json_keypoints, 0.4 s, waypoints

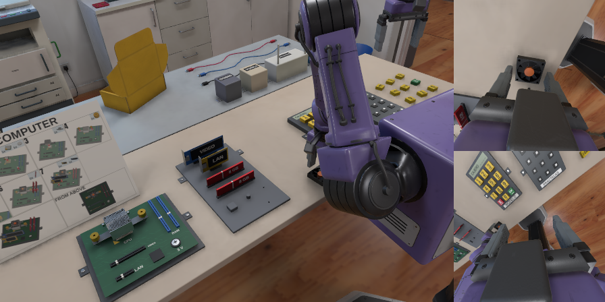R 420 -230 319, 0 0 -100, -39 -92 0, 94. L 359 56 27, 0 0 -100, -98 -18 0, 68. Base. Camera -205 612 718, 72 -32 -62, -46 -88 -8
{"right": {"points": [420.3, -229.5, 439.5, 442.6, -177.4, 319.3, 398.3, -282.4, 319.6]}, "left": {"points": [359.0, 56.0, 146.7, 315.5, 47.6, 26.8, 402.3, 63.7, 26.6]}, "base": [0.0, 0.0, 0.000]}

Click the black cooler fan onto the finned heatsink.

{"right": {"points": [420.5, -229.2, 439.4, 442.8, -177.0, 319.3, 398.5, -282.0, 319.5]}, "left": {"points": [358.8, 55.9, 127.1, 315.4, 48.0, 7.2, 402.2, 63.5, 7.1]}}
